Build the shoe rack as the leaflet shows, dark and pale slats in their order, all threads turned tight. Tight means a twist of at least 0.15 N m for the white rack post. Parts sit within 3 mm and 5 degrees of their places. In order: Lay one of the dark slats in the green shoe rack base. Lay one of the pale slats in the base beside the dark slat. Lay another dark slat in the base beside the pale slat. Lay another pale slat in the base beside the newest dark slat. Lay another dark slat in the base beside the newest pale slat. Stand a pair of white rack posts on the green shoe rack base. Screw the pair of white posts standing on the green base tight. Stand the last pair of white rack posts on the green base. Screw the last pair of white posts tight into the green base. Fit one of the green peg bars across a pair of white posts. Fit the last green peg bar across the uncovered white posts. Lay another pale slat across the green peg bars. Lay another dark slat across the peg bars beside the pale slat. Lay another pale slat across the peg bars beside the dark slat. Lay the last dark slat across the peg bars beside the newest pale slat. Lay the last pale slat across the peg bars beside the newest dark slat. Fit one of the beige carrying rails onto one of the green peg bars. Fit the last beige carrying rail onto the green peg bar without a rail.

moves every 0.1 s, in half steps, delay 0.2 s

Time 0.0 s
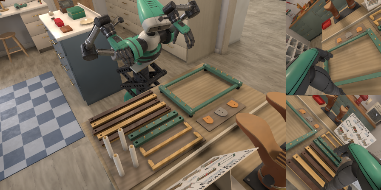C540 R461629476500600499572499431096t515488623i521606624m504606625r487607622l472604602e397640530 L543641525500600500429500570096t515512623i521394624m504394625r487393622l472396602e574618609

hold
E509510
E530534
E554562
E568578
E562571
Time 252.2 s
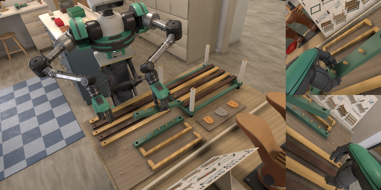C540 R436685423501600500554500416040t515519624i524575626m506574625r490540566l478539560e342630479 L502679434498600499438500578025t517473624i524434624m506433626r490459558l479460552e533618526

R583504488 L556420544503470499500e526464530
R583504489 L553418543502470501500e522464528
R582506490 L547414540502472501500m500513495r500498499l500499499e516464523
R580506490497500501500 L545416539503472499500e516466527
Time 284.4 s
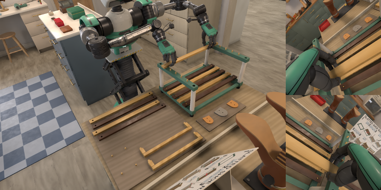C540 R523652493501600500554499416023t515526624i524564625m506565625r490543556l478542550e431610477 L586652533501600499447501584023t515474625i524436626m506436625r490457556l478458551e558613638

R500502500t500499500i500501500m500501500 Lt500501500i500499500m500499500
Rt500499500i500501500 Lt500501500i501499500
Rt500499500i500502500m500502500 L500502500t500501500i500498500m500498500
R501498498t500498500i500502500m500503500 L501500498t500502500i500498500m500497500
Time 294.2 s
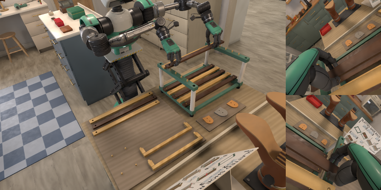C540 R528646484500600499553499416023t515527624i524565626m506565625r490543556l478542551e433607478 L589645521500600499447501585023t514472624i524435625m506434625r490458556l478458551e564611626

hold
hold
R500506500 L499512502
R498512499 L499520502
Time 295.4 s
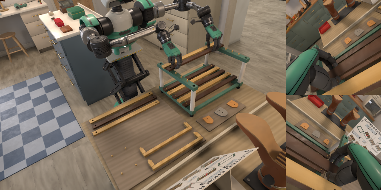C540 R529651484501600500554499416023t515527624i524565626m506565625r490543556l478542551e433610478 L589651522500600500447501585023t515472624i524434625m506434625r490458556l478458551e563612627

hold
R500500500t501509498i499494499m500496499 L500502500t501491498i499505499m500504499
R500502500t499500500i500499500m500499500 Lt500501500i500501500m500501500
Rt500499500i500501500m500501500 Li500499500m500499500
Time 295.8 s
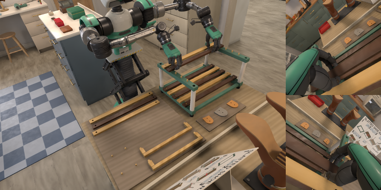C540 R529652484501600500554499416023t515527624i524565626m506565625r490543556l478542551e433611478 L589652522501600499447501585023t515472624i524435625m506434625r490458556l478458551e563612627

Rt500499500i500502500m500502500 L500502500t500501500i500498500m500498500
R501498498t500499500i500503500m500503500 L501500498t500501500i500497500m500497500
R501496498t500498500i500503500m500503500 L501496498t500502500i500497500m500497500
R500486500t500495500i500505500m500505500r500500503l500499503 L500486500t500505500i500496500m500496500r500500503l500501503
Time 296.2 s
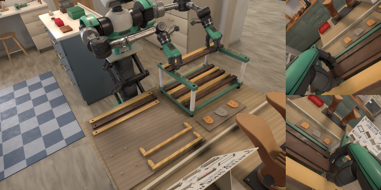C540 R529652484501600500554499416027t515525625i524567626m506567626r490543556l478542551e433611478 L589652522501600499447501585027t515475625i524433625m506432625r490458556l478458551e563612627

R496476502t500497500r500499504 L496474499t500503500r500501504
R488466497r500497504l501498506 L484464494r500503504l501502506
R477460487r500498505l500499504 L471462485m500499500r500501505
R456466473r500499505l500500503e453482480 L449470468r500501504l500500503
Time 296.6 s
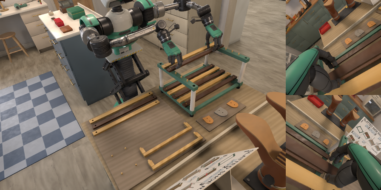C540 R529649484501600500554499416036t515521625i524572626m506572626r490542559l478541553e433610478 L589649522501600499447501585035t515478625i524428626m506428625r490459559l478459554e563612627

R433482460r500501503l500500502 L427484454r500499503l500500502
R417494451r500500502 L413494446r500500502l500500502
R412498448r500500502l500500501 L407498445r500500502e512486446
R412498448l501500501 L407498445500502500500e510480439
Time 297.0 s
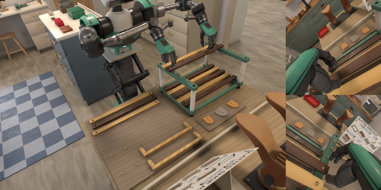C540 R518643477501600499554499416037t515521625i524572626m506573626r490540564l478540558e424607475 L576644515501600499447501585036t514479625i524428626m506428625r490460564l478460558e565610622

R412498448 L408500443
R412498448499502502500 L408500443
R412500448 L407500445
R412500448e408502508 L407500445
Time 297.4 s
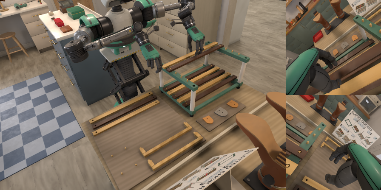C540 R498642466501600499554499416037t515521625i524572626m506573626r490540566l479540559e403609471 L556644503501600500447501585036t514479625i524428626m506428625r490460566l478460559e567607608

R414504449e406502514 L407500445e489484416
R415514450e412508520 L409500446e483480414
R420526454 L410498444e475480411
R425544457 L409500446500502500500
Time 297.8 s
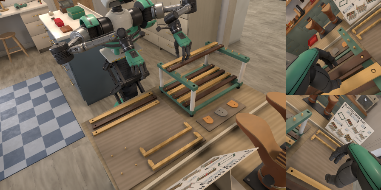C540 R479643455501600499553498416037t515521625i524572626m506573626r490540566l479540559e383610473 L535644491500600500447500585036t514479625i524428626m506428625r490460566l478460559e565605590

R430554458 L409498446
R431564459 L410504447
R431564459500502500500 L415508448e453496420
R433564460 L426528455e457502435
